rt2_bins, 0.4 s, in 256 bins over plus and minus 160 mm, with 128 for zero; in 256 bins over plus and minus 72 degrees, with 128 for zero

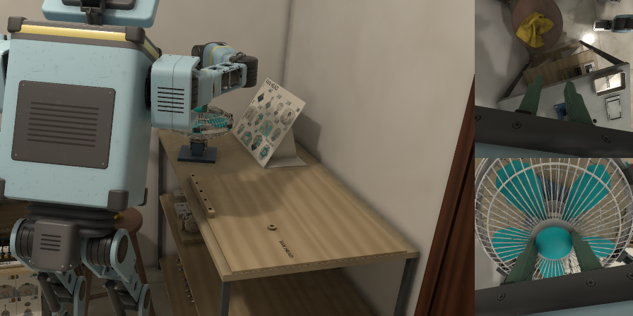R 610 -228 208, 0 1 -100, -78 -63 0, 51. L 464 221 240, 0 0 -100, -98 17 0, 32. Base. Camera -1245 -502 754, 93 6 -37, 9 -99 7

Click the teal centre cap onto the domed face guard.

0 128 128 128 127 128 128 103 128 128 128 128 128 128 180 128 128 128
